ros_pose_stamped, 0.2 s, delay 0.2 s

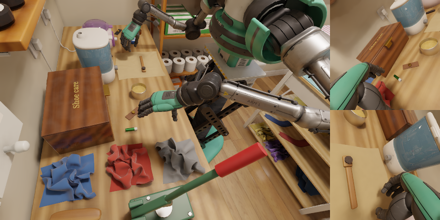R 429 -301 75, 2 -26 -97, 77 62 -15, 34, tips 15 22 124, 21 71 126, 4 71 125, -13 72 122, -27 73 109. L 391 261 156, 8 -4 -100, -90 42 -9, 96, tips 15 12 123, 21 -106 124, 4 -106 125, -13 -107 122, -28 -104 102. Base. Camera 492 596 614, -21 -59 -78, -97 22 10
right_pose: {position: {x: 0.4287, y: -0.3006, z: 0.0753}, orientation: {x: 0.419, y: 0.899, z: -0.113, w: 0.062}}
right_gripper: {position: 0.0345}
right_thumb: {thumb_x: 0.0155, thumb_y: 0.0218, thumb_z: 0.1245}
right_index: {index_x: 0.0209, index_y: 0.0712, index_z: 0.1258}
right_middle: {middle_x: 0.0041, middle_y: 0.0714, middle_z: 0.1253}
right_ring: {ring_x: -0.0127, ring_y: 0.0719, ring_z: 0.1216}
right_little: {little_x: -0.0272, little_y: 0.0734, little_z: 0.1087}
left_pose: {position: {x: 0.3906, y: 0.2606, z: 0.1563}, orientation: {x: -0.536, y: 0.843, z: -0.040, w: 0.023}}
left_gripper: {position: 0.0960}
left_thumb: {thumb_x: 0.0151, thumb_y: 0.0120, thumb_z: 0.1231}
left_index: {index_x: 0.0211, index_y: -0.1057, index_z: 0.1242}
left_middle: {middle_x: 0.0040, middle_y: -0.1062, middle_z: 0.1253}
left_ring: {ring_x: -0.0125, ring_y: -0.1069, ring_z: 0.1216}
left_little: {little_x: -0.0281, little_y: -0.1044, little_z: 0.1022}
base: {forward: 0.0000, left: 0.0000, turn_left: 0.000}

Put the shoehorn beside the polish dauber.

right_pose: {position: {x: 0.4624, y: -0.3287, z: 0.0686}, orientation: {x: 0.207, y: 0.968, z: -0.097, w: 0.102}}
right_gripper: {position: 0.0339}
right_thumb: {thumb_x: 0.0154, thumb_y: 0.0223, thumb_z: 0.1245}
right_index: {index_x: 0.0208, index_y: 0.0712, index_z: 0.1258}
right_middle: {middle_x: 0.0040, middle_y: 0.0715, middle_z: 0.1252}
right_ring: {ring_x: -0.0124, ring_y: 0.0724, ring_z: 0.1213}
right_little: {little_x: -0.0271, little_y: 0.0735, little_z: 0.1087}
left_pose: {position: {x: 0.3904, y: 0.2607, z: 0.1560}, orientation: {x: -0.536, y: 0.843, z: -0.040, w: 0.023}}
left_thumb: {thumb_x: 0.0150, thumb_y: 0.0120, thumb_z: 0.1231}
left_middle: {middle_x: 0.0039, middle_y: -0.1062, middle_z: 0.1253}
base: {forward: 0.0001, left: -0.0001, turn_left: 0.000}
